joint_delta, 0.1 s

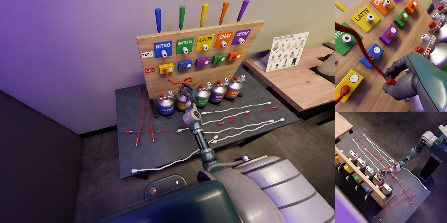R joints -4 11 2 104 -48 -21 143, 595 -258 223, 94 35 -5, 35 -94 5, 13, tips 18 33 125, 26 59 127, 7 62 128, -10 43 56, -22 42 51. Torso joints 730. Base. Head -16 56. Camera 120 -24 719, 54 -15 -83, -28 -96 0

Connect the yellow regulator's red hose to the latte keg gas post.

R501489509496476518499504t501498500i500504500m500503500r500500500l500500500 B500500500
